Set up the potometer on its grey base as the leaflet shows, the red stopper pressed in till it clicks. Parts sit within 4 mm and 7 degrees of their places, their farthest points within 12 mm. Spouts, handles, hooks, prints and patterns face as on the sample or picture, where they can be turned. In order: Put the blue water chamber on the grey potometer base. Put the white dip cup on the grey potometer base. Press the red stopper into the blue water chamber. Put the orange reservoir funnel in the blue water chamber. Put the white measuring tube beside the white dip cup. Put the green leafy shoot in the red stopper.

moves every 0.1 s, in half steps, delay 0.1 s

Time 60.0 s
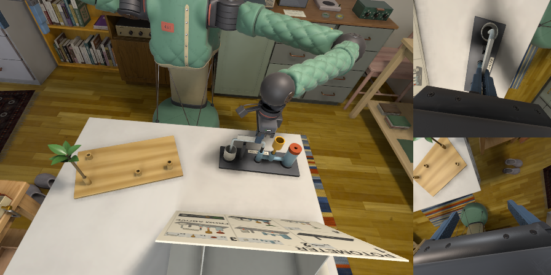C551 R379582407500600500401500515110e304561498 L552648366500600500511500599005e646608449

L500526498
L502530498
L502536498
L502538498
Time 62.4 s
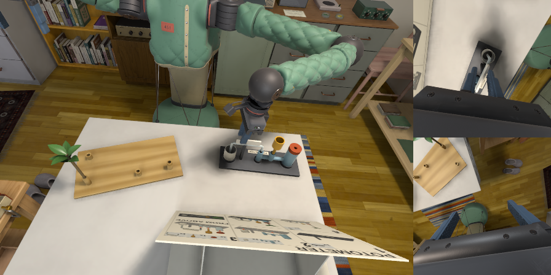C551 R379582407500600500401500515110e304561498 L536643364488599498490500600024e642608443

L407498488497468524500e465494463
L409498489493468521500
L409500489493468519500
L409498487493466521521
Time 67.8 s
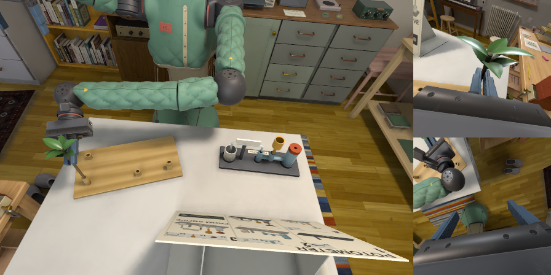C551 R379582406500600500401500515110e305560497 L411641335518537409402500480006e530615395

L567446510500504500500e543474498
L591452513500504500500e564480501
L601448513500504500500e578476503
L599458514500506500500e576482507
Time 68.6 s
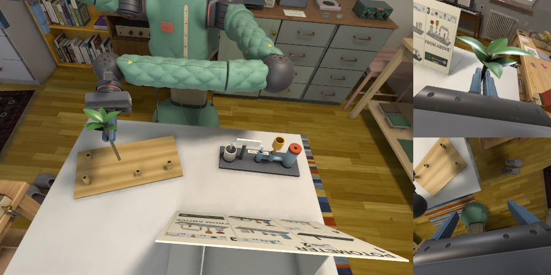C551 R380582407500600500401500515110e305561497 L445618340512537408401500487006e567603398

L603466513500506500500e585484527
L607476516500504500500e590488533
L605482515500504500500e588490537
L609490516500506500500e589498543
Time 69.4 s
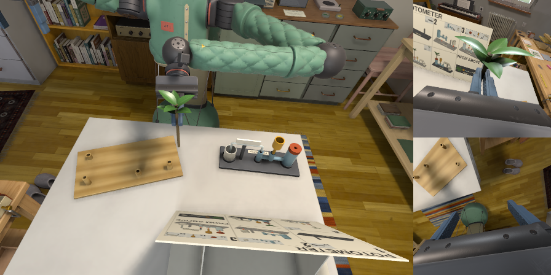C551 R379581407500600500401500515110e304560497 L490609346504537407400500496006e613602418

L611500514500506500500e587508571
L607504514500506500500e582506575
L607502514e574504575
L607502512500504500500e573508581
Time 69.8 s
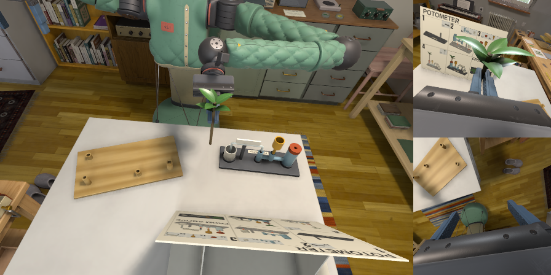C551 R379582407500600500401500515110e304561498 L514609350500537407400500500006e635605436

L607502512500506500500e572506589
L609502512502506500500e567508593
L609502514502506500500e561504596
L609504512500506500500
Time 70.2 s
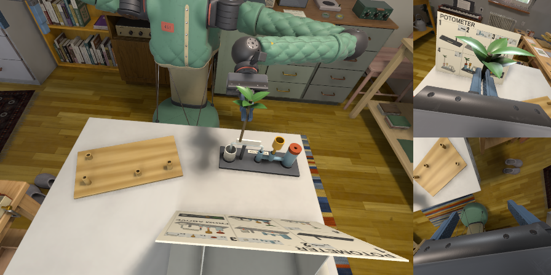C551 R379582407500600500401500515110e304561498 L537609353497537407400501504006e652607458

L605504511500506500500
L611504512500504500500
L607506512500504500500
L609510512500506500500
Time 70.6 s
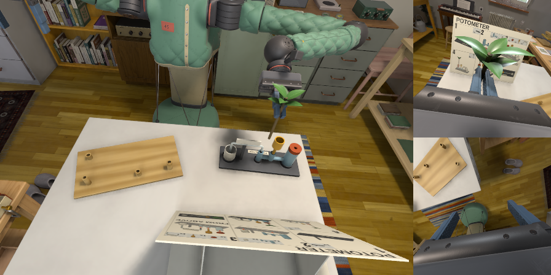C551 R379582407500600500401500515110e304561498 L560609356493537408400501508006e664609481

L603522511500508500500
L590538509500506500500
L560548505500504500500
L530548502500504500500
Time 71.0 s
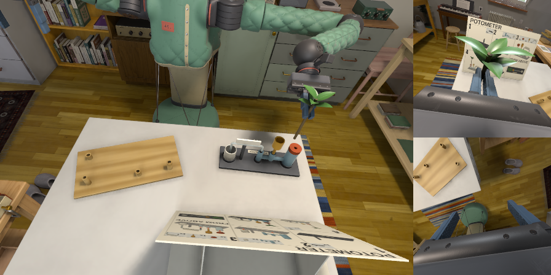C551 R379581407500600500401500515110e304561498 L582613359488537408401501513006e671611503

L508536499
L505520497
hold
L502506498
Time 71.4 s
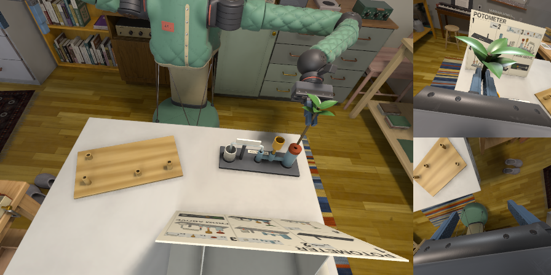C551 R379582407500600500401500515110e304561498 L586620360487537408401501515006e672611507

hold
hold
L503508496502500502500
L503512494
L503520494
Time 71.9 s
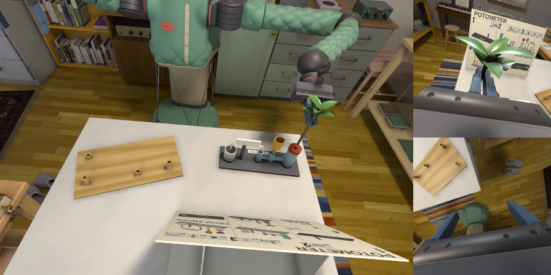C551 R379582407500600500401500515110e304561498 L586620360487537408401500514006e672611508

L503524496
L503526496
L500526498
L500532498
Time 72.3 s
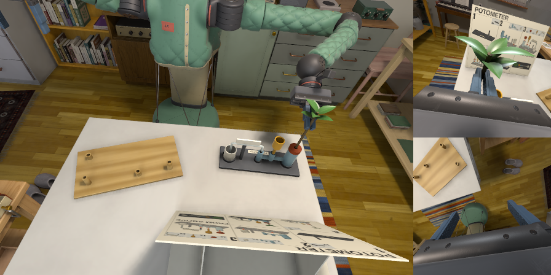C551 R379582407500600500401500515110e304561498 L586624359487538408401500514006e672611507

L502540498
L503544496
L503544496
L502544498
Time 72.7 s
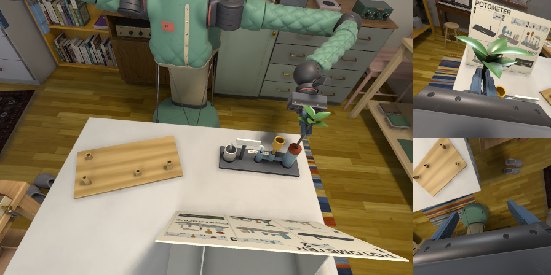C551 R379582407500600500401500515110e304561498 L586631359487537408401500515006e672612508

L502546498
L502544498
L500544498
L501544496
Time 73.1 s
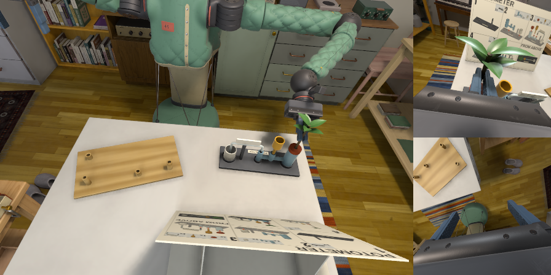C551 R379582407500600500401500515110e304561498 L586639359486537408401500515006e672612507

L503544496
L502540498
L502534498
L500520498
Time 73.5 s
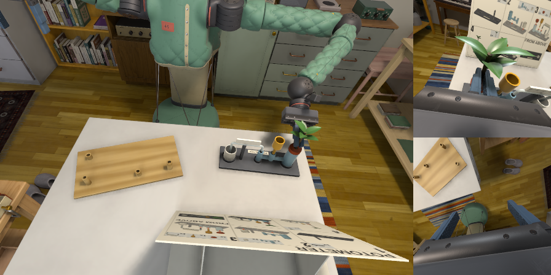C551 R379582407500600500401500515110e304561498 L586647359487537408401500514006e672613507

hold
hold
hold
L503514496
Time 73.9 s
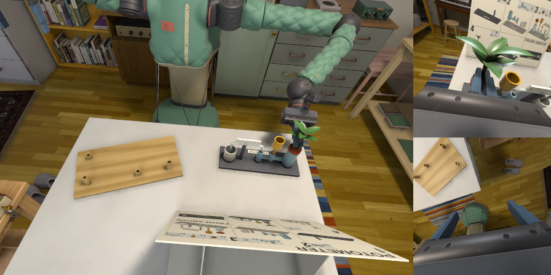C551 R379582407500600500401500515110e304561497 L586647359487536408401500514006e672613507

L503508496504500501520
L503506496
hold
hold
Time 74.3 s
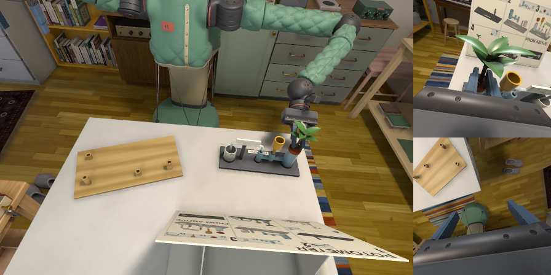C551 R379582407500600500401500515110e304561497 L586648359486538408401500514026e672613507

L500502500
L501502508e501504508
L505502523e505504523
Re490510511 L507502548e507502548
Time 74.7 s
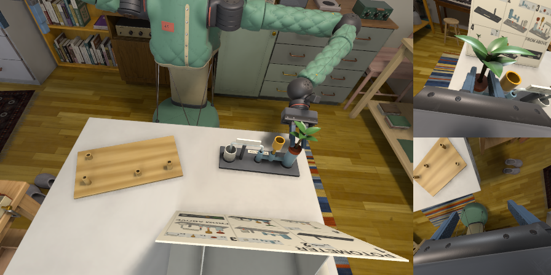C551 R379582407500600500401500515110e304561498 L586647360487538408401500514026e672613507

L508500568
L511500578
L511504574
L508502554
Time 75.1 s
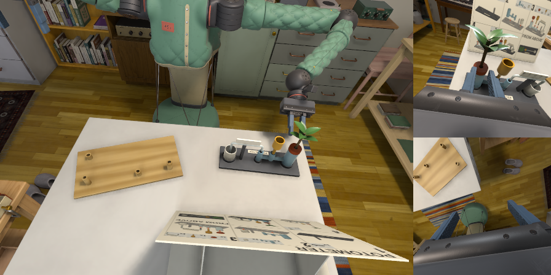C551 R379582407500600500401500515110e304562497 L588646374487538408401500514026e673613521

L506502531500500502540
L502504512500500502540
L502504502500500500540
L500504498500502500540
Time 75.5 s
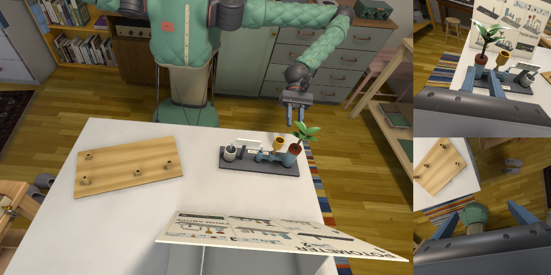C551 R379582407500600500401500515110e304562497 L588646382486537408401499514039e674612529

L500504498500502500519
L502504498
hold
hold
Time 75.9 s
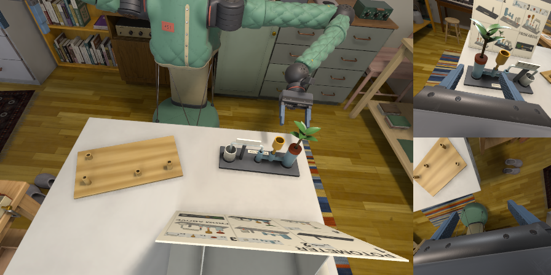C551 R379582407500600500401500515110e304562497 L588646382486537408401499515080e674612530

hold
hold
hold
hold
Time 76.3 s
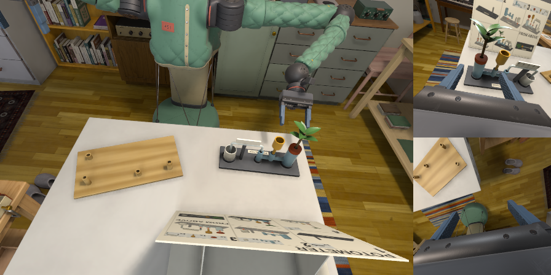C551 R379582407500600500401500515110e304562497 L588646382486537408401499515080e674612530

hold
hold
hold
hold
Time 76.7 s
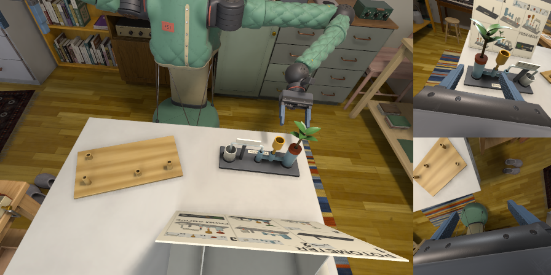C551 R379582407500600500401500515110e304562497 L588646382486537408401499515080e674612530

done
